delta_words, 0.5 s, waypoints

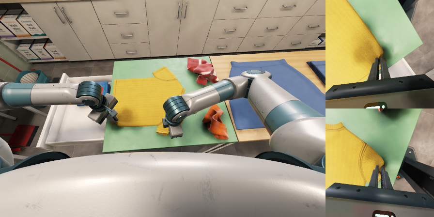R 46 633 188, 1 100 0, 18 0 -98, 9. L -259 633 249, 0 100 0, -44 0 -90, 7. Base. Head 0 63. Camera 1468, 0 89 45, 100 0 0

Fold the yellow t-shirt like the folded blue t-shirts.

R down 3 away 6 tipaway 0 close 5 L right 2 down 2 away 5 tipaway 0 close 3 B500500500
